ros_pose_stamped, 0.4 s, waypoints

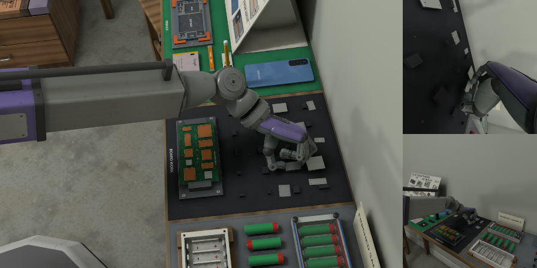R 815 -115 12, -10 -61 -79, 98 -21 4, 7, tips 18 28 104, 18 66 105, 6 33 80, -8 30 72, -17 31 63. Base. Camera 553 -608 908, 10 58 -81, 95 -30 -10
pose: {position: {x: 0.8149, y: -0.1150, z: 0.0118}, orientation: {x: 0.738, y: 0.590, z: -0.242, w: 0.221}}
gripper: {position: 0.0067}
thumb: {thumb_x: 0.0176, thumb_y: 0.0280, thumb_z: 0.1045}
index: {index_x: 0.0180, index_y: 0.0663, index_z: 0.1050}
middle: {middle_x: 0.0063, middle_y: 0.0330, middle_z: 0.0798}
ring: {ring_x: -0.0080, ring_y: 0.0295, ring_z: 0.0718}
little: {little_x: -0.0170, little_y: 0.0310, little_z: 0.0633}
base: {forward: 0.0000, left: 0.0000, turn_left: 0.000}

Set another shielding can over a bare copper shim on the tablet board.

pose: {position: {x: 0.7872, y: -0.0945, z: 0.0398}, orientation: {x: 0.738, y: 0.590, z: -0.242, w: 0.221}}
gripper: {position: 0.0000}
thumb: {thumb_x: 0.0176, thumb_y: 0.0307, thumb_z: 0.1035}
index: {index_x: 0.0186, index_y: 0.0627, index_z: 0.1034}
middle: {middle_x: 0.0063, middle_y: 0.0329, middle_z: 0.0770}
ring: {ring_x: -0.0081, ring_y: 0.0292, ring_z: 0.0690}
little: {little_x: -0.0160, little_y: 0.0310, little_z: 0.0621}
